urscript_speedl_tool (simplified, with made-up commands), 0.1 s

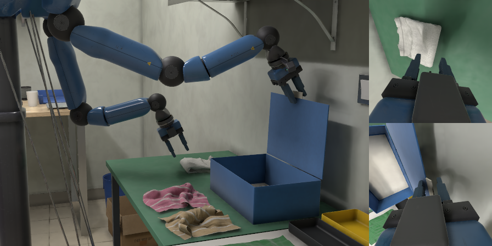R 374 185 1528, 50 85 18, 80 -53 28, 32. L -17 454 1866, 41 91 8, -89 42 -18, 49. Base. Camera 1334, 0 18 98, 100 0 0

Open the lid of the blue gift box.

right: speedl(in_tool([0.002, 0.021, 0.008, 0.00, 0.00, 0.00]), a=5)
right: rq_move(167)
left: speedl(in_tool([0.000, 0.000, 0.000, 0.00, 0.00, 0.00]), a=5)
left: rq_move(121)
set_base([0.000, 0.000, 0.00])
